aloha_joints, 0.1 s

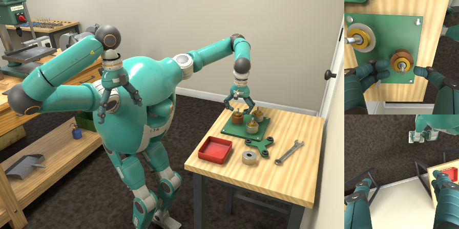R joints 170 103 -95 123 137 -115 -28, 280 -300 1161, 0 0 -100, 0 100 0, 126, tips 0 -75 146, 12 74 147, -12 74 147. L joints 98 96 -65 131 -77 87 -107, 379 287 922, -2 1 -100, -97 -24 1, 44, tips 0 31 129, 12 -30 131, -12 -30 131. Torso joints 402. Base. Camera 957 -749 1591, -61 62 -50, 73 68 -5
[1.706, 1.676, -1.127, 2.288, -1.343, 1.516, -1.866, 0.35, 0.000, 0.031, 0.129, 0.012, -0.030, 0.131, -0.012, -0.030, 0.131, 2.974, 1.799, -1.661, 2.143, 2.389, -2.008, -0.483, 1.00, 0.000, -0.075, 0.146, 0.012, 0.074, 0.147, -0.012, 0.074, 0.147, 0.402, 0.000, 0.000, 0.000]

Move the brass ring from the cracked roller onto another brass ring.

[1.671, 1.669, -1.141, 2.295, -1.383, 1.482, -1.861, 0.36, 0.000, 0.031, 0.129, 0.012, -0.031, 0.130, -0.012, -0.031, 0.130, 2.974, 1.800, -1.661, 2.143, 2.389, -2.008, -0.483, 1.00, 0.000, -0.075, 0.146, 0.012, 0.074, 0.147, -0.012, 0.074, 0.147, 0.402, 0.000, 0.000, 0.000]
